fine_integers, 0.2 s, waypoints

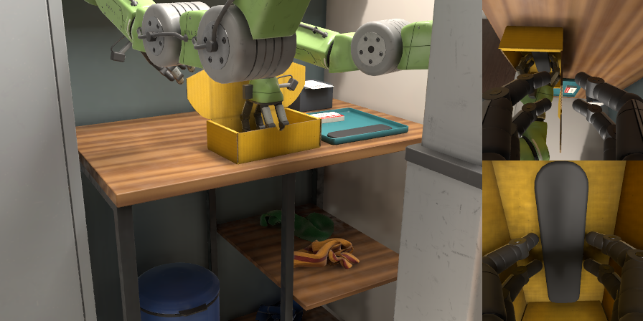R 584 -46 821, 0 -1 -100, -100 -7 0, 54, tips 19 -35 146, 18 35 146, -18 34 146, -18 -34 146. L 642 133 990, 4 -64 -76, 100 7 -1, 26, tips 19 21 146, 18 -21 146, -18 -21 146, -18 21 146. Base. Camera -495 560 1183, 85 -43 -32, -45 -89 -1
58398,-4575,82144,22960,-21375,64,5362,1856,-3467,14624,1842,3495,14638,-1842,3391,14595,-1842,-3417,14618,64188,13349,98952,17378,18747,-6435,2626,1860,2108,14630,1842,-2118,14619,-1842,-2136,14640,-1842,2062,14625,0,0,0

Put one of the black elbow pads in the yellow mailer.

58332,-4575,83461,22959,-21383,76,5601,1856,-3567,14624,1842,3691,14638,-1842,3490,14595,-1842,-3517,14618,64200,13348,98977,17379,18748,-6434,2664,1862,2044,14582,1842,-2109,14624,-1842,-2143,14635,-1842,2054,14630,-2,-5,1
